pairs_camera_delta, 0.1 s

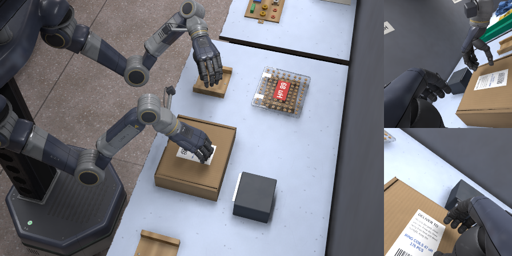R 12 67 1459, 9 54 84, 96 18 -22, 48, tips 15 16 124, 21 78 125, 4 79 125, -12 76 122, -28 81 109. L 43 -159 1543, 14 90 41, -24 -37 90, 60, tips 15 -9 125, 21 -84 126, 4 -84 126, -13 -85 122, -27 -87 109. Base. Camera 1335, -1 -59 -81

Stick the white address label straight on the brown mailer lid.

R: position x=-29 y=+15 z=-32 rotation rx=-3.1 ry=+4.3 rz=-2.4 grip=+3 thumb thumb_x=+0 thumb_y=-2 thumb_z=+0 index index_x=+0 index_y=+1 index_z=+0 middle middle_x=+0 middle_y=+1 middle_z=+0 ring ring_x=+0 ring_y=+4 ring_z=+0 little little_x=+0 little_y=+1 little_z=+0 | L: position x=+0 y=+1 z=+0 rotation rx=+0.1 ry=+0.0 rz=+0.1 grip=+1 thumb thumb_x=+0 thumb_y=+0 thumb_z=+0 index index_x=+0 index_y=+0 index_z=+0 middle middle_x=+0 middle_y=+0 middle_z=+0 ring ring_x=+0 ring_y=+0 ring_z=+0 little little_x=+0 little_y=+1 little_z=+0 | base forward=+0 left=+0 turn_left=+0.0
